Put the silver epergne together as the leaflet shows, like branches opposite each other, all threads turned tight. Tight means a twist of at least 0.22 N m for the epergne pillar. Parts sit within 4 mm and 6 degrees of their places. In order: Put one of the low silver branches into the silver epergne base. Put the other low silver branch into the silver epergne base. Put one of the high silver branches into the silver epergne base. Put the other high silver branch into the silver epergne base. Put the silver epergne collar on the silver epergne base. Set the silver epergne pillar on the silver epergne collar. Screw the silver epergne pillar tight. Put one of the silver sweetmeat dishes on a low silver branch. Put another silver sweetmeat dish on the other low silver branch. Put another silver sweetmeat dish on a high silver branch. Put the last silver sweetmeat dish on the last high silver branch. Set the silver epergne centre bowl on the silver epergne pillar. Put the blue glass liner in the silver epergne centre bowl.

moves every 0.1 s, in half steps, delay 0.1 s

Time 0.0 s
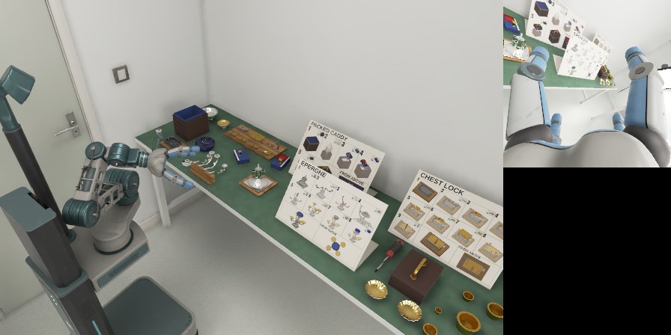C538 R443718517595529507507502400161t500407658i593500658m500593658r407500658e354730471

hold
R500494500
R500480500e500482500
R500464500e500466500
R501454498e499454502
R500452500e499452502
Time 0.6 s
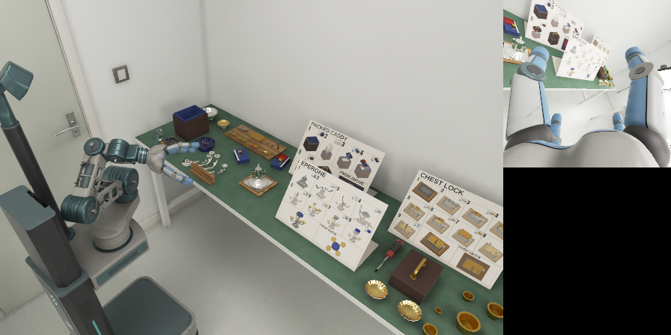C538 R443712517595529507507502400161t500407658i593500658m500593658r407500658e354726471

R500454500e500456500
R500466500e501466498
R500484500e502480497
hold
hold
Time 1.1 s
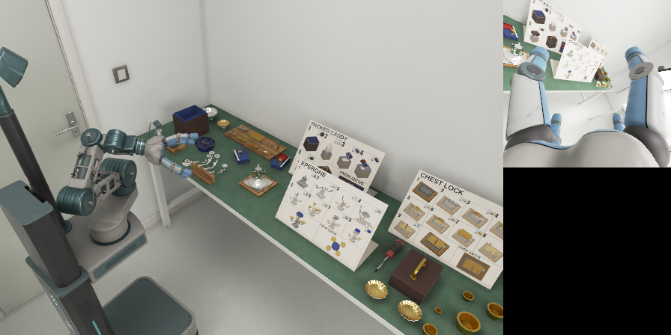C538 R443704517595529507507502400161t500407658i593500658m500593658r407500658e354716471

hold
hold
R505512498493498508500t500504500i496500500m500496500r504500500e495494504
R511530497485496519500t500512500i488500500m500488500r512500500e491486509
R518550496475490532500t500512500e492474514
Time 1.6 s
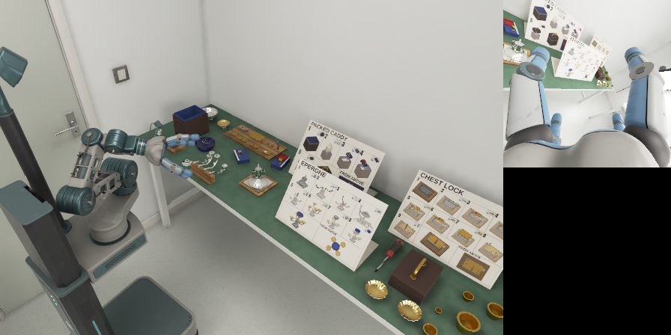C538 R444706517594533507508499400161t500409658i591500658m500591658r409500658e353716471

R524566495467484543500t500511499i489500499m500489499r511500499e500460516
R529580493463480550500t500511499i490500499m500490499r510500499e531446506
R532586493464476556500t500512500i489500500m500489500r511500500
R532586493466472557500t500513500i488500500m500488500r512500500
R531584490470470554500t500513500i488500500m500488500r512500500
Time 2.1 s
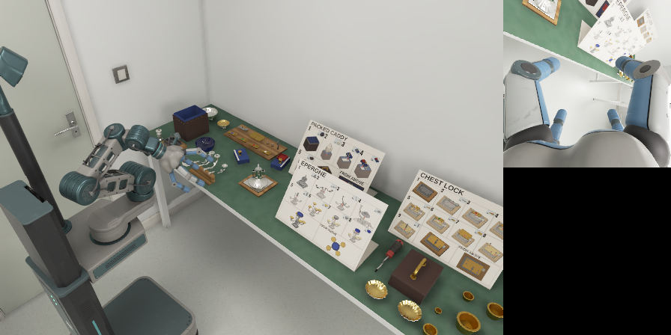C538 R450726515570571505530476407125t500429657i573500657m500573657r427500657e359703472

R528578491473470552500t500512500i488500500m500488500r512500500e568406472
R525574489477470549500t500512500i488500500m500488500r512500500e544398504
R524578490482468549500t500512500i488500500m500488500r512500500e546398540
R526584494486464554500t500512500i488500500m500488500r512500500e576412570
R531586494492462555500t500512500i488500500m500488500r512500500
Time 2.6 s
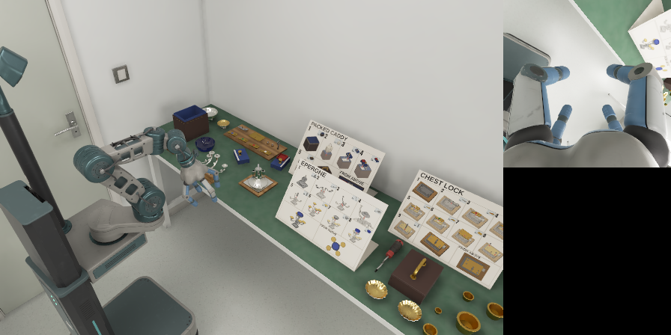C538 R456749513529596498565479427088t500449657i556500658m500555658r445500658e378677472

R533584494496462553500t500512500i488500500m500488500r512500500
R529568493499470543500t500512500i488500500m500488500r512500500
R521550496501478531500t500512500i488500500m500488500r512500500
R512528500502486517500t500512500i488500500m500488500r512500500
Rt500505500i488500500m500488500r512500500
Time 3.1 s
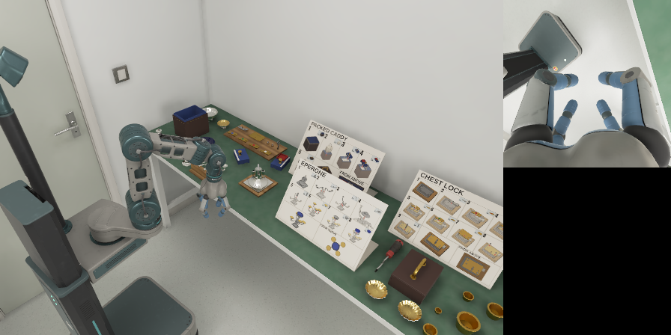C538 R462767511489599497585508449051t500468657i538500658m500538658r462500658e408669488

Rt500505500i488500500m500488500r512500500
R500500500t500505499i494500498m500494498r506500498
Rt500501500i499500500m500499500r501500500
Rt500506497i490500496m500490496r510500496 B501500502
Rt500500501i501500501m500500501r499500501 B507500510
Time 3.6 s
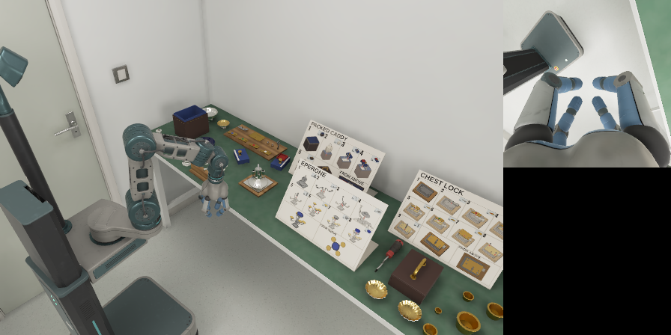C538 R462768511488599497586509450033t500475657i527500657m500527657r473500657e411669489

Rt500504499i495500498m500494498r505500498 B516500524
Rt500498502i503500502m500503502r497500502 B525501538
R501500505i501500501m500501501r499500501 B533502551
Rt500498501 B539502560
B544503565
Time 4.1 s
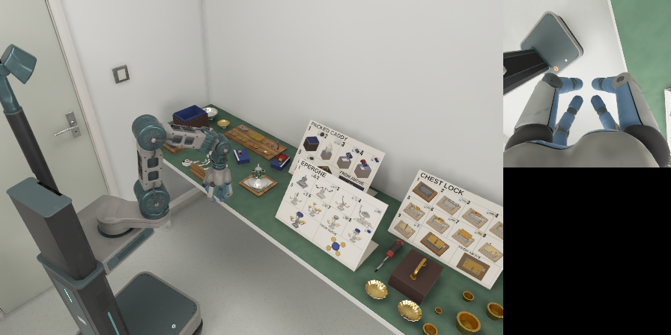C538 R464767536489599496592509462029t500476658i525500657m500524657r475500657e415669504

R499500502 B547503569
B548503570
B546503567
B542503562
B537502553
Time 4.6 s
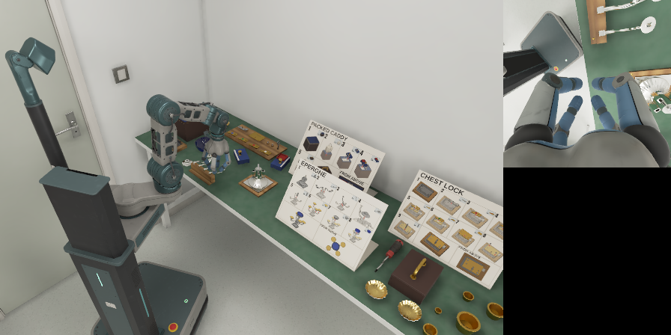C538 R459767586490599493599509487029t500476658i525500657m500524657r475500657e420669542

B530501541
R501500497 B521501529
B511501516
R501500495
hold
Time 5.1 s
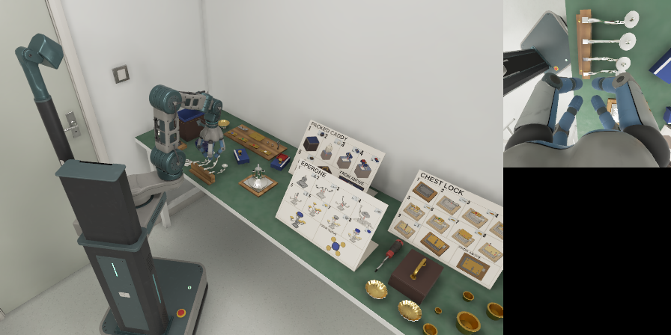C538 R452768608491599491600509499029t500476658i525500657m500524657r475500657e418669563

hold
hold
R500518500
R499538498
R497556499
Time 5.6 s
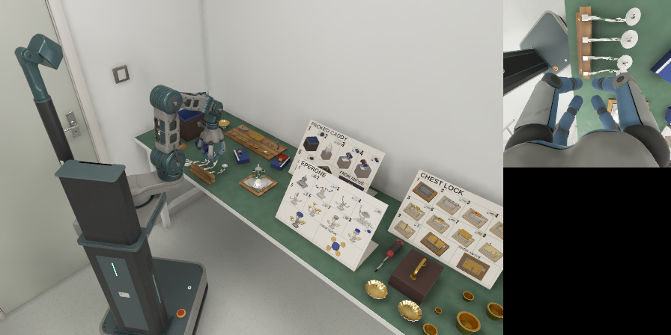C538 R452770607491599492600509499029t500476658i525500657m500524657r475500657e419669563

R496568500
R496572500
R497566499
R499550498
R500536500
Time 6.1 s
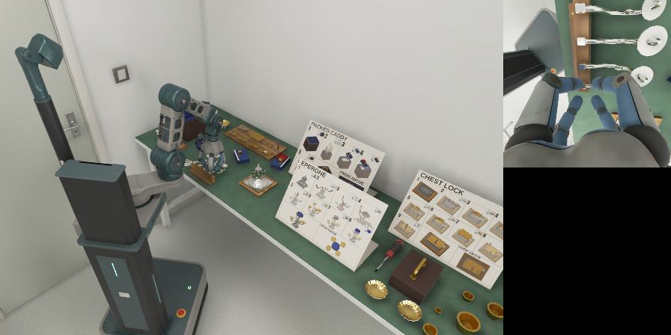C538 R451788607491599491600509499029t500476658i525500657m500524657r475500657e425672572

R500528500500498500500
R499522498
R499514498
hold
hold
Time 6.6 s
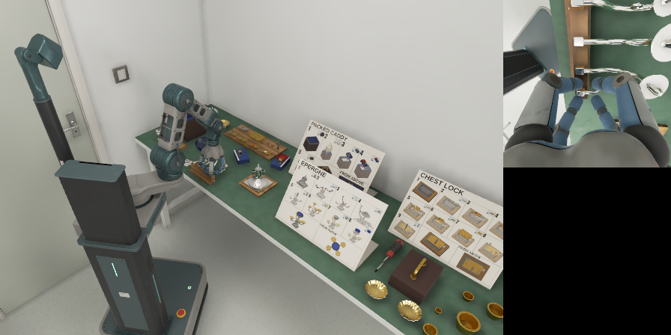C538 R451793607491599491600509500029t500476657i525500657m500524657r475500657e428673576

Rt500504500i496500500m500496500r504500500
hold
Rt500505500i496500500m500496500
Rt500505500i496500500m500495500r504500500
Rt500505500i496500500r499500500
Rt500506500i496500500m500495500r499500500
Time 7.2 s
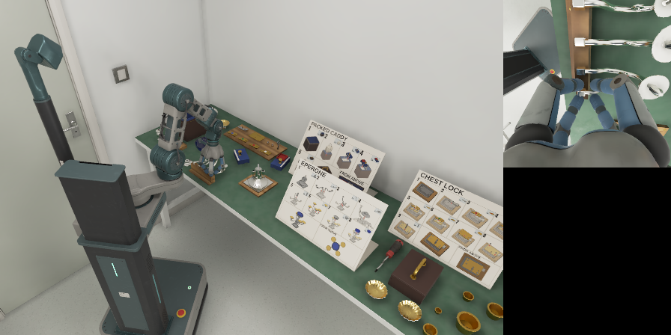C538 R451793607490599491600510500022t500479658i520500657m500520657r478500657e428673576

Rt500506499i495500500m500501500
R504508500t500507499i496500500m500501500
Rt500507499i495500500
Rt500502499i495500500
Ri495500500
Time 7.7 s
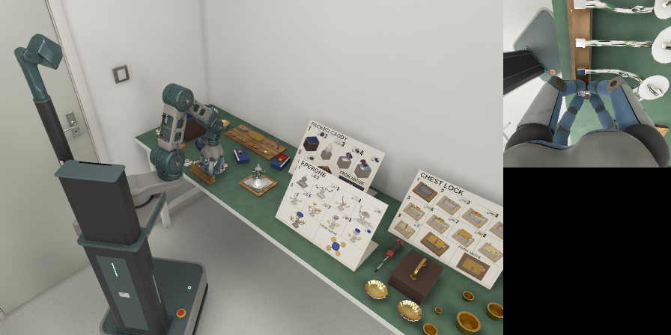C538 R451792607490599491599510500018t500483659i514500657m500519658r477500658e428673576

Rt500503499i499500500m500498499r501500500
Rt500515493i483500489m500481490r519500491
Rt500526485i468500475m500465477r534500478
Rt500531478i459500463m500457466r543500467
Ri463500468m500463470r541500468
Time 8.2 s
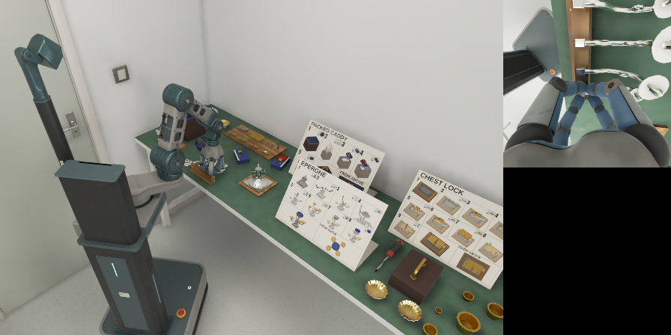C538 R451793607490599492600510500009t500486657i508500655m500514655r480500656e428673576

Rt500530479i465500470m500466473r540500469
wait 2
Rt500516491i481500487m500481488r522500487
Rt500499500i499500500m500499500r500500499
Rt500498500i502500500m500502500r498500500
Rt500496500i504500500m500504500r496500500
Rt500489500i516500501m500513501r490500500
